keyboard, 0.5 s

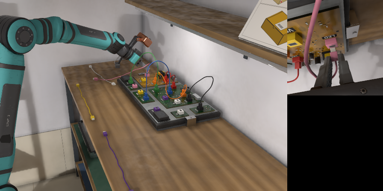R 11 535 1534, 69 67 27, -36 0 93, 13. Base. Camera 616, 0 41 91, 100 1 0

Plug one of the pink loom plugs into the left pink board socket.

> d3 f3 w1 x2
